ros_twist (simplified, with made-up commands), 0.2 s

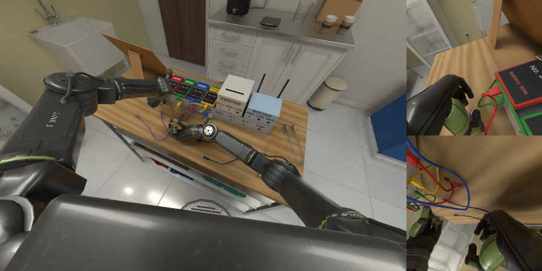R 479 228 91, 21 92 34, 0 35 -94, 10, tips 18 30 107, 18 64 108, 7 44 74, -10 40 66, -22 39 59. L 639 317 51, 31 -9 -95, -17 -98 3, 14, tips 18 -26 106, 17 -67 108, 7 -43 75, -10 -41 66, -21 -39 60. Base. Head 7 57. Camera 94 11 603, 54 7 -84, 12 -99 0

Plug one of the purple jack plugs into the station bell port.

right_twist: {linear: {x: -0.002, y: 0.001, z: 0.000}, angular: {x: 0.00, y: 0.00, z: 0.00}}
right_gripper: {position: 0.010}
right_thumb: {thumb_x: 0.000, thumb_y: 0.000, thumb_z: 0.000}
right_index: {index_x: 0.000, index_y: 0.000, index_z: 0.000}
right_middle: {middle_x: 0.000, middle_y: 0.000, middle_z: 0.000}
right_ring: {ring_x: 0.000, ring_y: 0.000, ring_z: 0.000}
right_little: {little_x: 0.000, little_y: 0.000, little_z: 0.000}
left_twist: {linear: {x: -0.016, y: 0.006, z: 0.016}, angular: {x: 0.00, y: 0.00, z: 0.00}}
left_gripper: {position: 0.014}
left_thumb: {thumb_x: 0.000, thumb_y: 0.000, thumb_z: 0.000}
left_index: {index_x: 0.000, index_y: 0.000, index_z: 0.000}
left_middle: {middle_x: 0.000, middle_y: 0.000, middle_z: 0.000}
left_ring: {ring_x: 0.000, ring_y: 0.000, ring_z: 0.000}
left_little: {little_x: 0.000, little_y: 0.000, little_z: 0.000}
cmd_vel: {linear: {x: 0.000, y: 0.000}, angular: {z: 0.00}}
head: {pan: 0.00, tilt: 0.00}
